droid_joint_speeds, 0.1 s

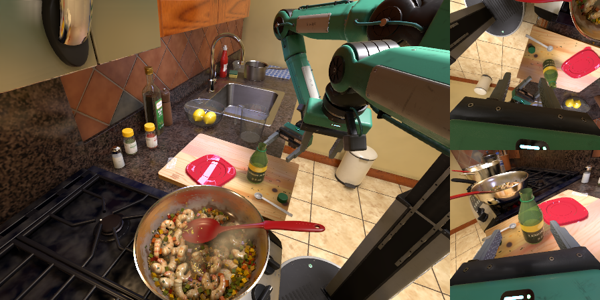R joints 0 85 -94 128 -91 -71 -45, 242 -359 124, 92 24 -29, 25 -97 -1, 92. L joints 89 2 -96 113 -86 66 157, 313 -162 285, -23 -25 -94, 74 -67 0, 52. Torso joints 882. Camera 691 108 558, -38 -71 -59, -91 41 8

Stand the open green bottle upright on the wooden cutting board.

done
